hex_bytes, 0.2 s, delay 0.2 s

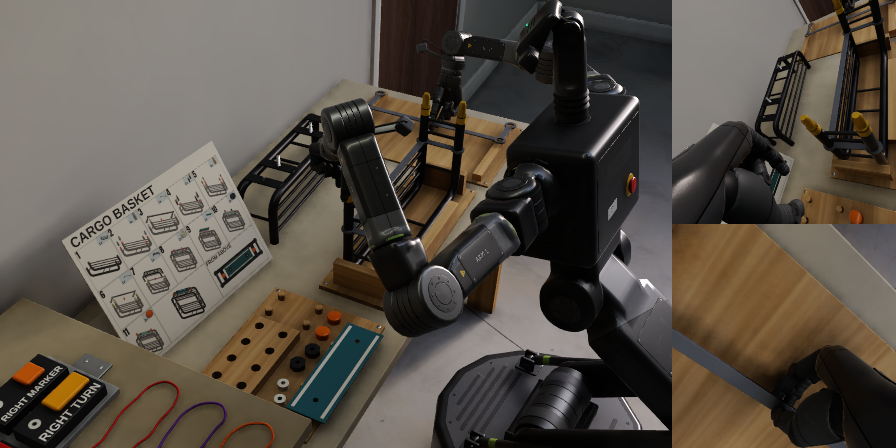R 271 1152 2010, -40 51 -76, 24 86 45, 0, tips 16 44 123, 24 58 125, 7 59 125, -10 40 63, -21 39 56. L 12 851 1240, 0 100 0, 21 0 -98, 16, tips 15 -25 125, 15 -69 126, 7 -44 74, -10 -40 66, -22 -39 60. Base. Camera 1180, 0 60 80, 100 0 0

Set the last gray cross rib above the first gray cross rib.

8056DE74E800800800FFF8008008008008008007FF7F38058018007EF7F87FE7F0800800800800800800D5F800800800800800800800800800800800800800800800800800800
